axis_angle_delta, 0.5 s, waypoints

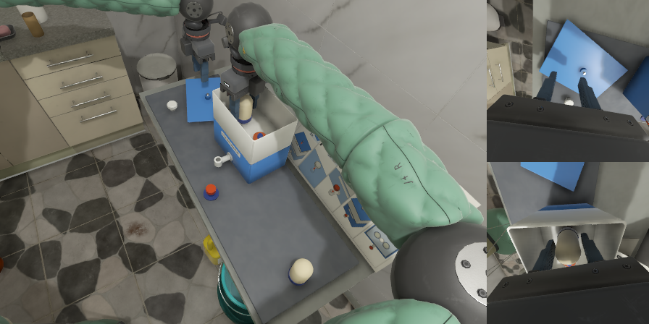R 791 130 141, 0 -1 -100, 100 -1 0, 49. L 836 357 87, 0 0 -100, -26 -97 0, 42. Camera 410 -225 664, 42 38 -82, 72 -69 5

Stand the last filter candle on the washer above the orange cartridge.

right position: 0.0 0.0 6.0; rotation: -0.25 0.55 -0.80 0.1
left position: 0.1 0.0 -0.1; rotation: -0.02 0.64 0.76 0.6
